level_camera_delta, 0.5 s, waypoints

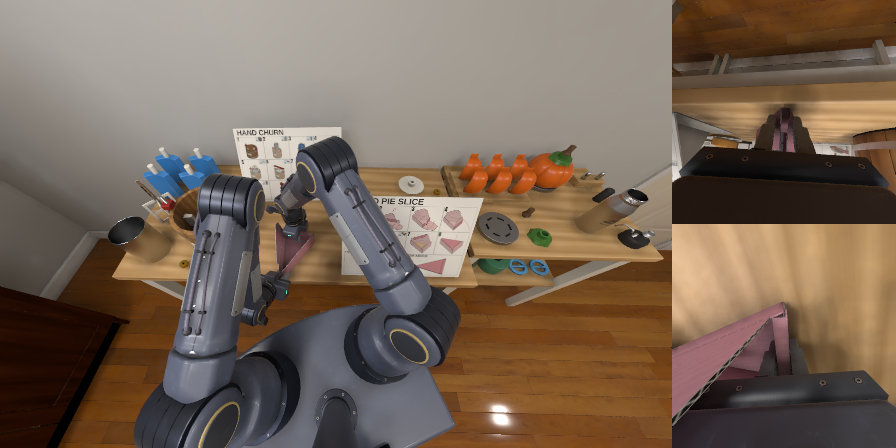R -146 763 449, 0 100 2, 25 -2 97, 14. L -187 754 289, 16 71 69, -97 0 23, 24. Base. Camera 780, 0 83 56, 100 0 0

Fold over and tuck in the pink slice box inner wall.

R513500507500518500501 L489500515500517500499 B500500500
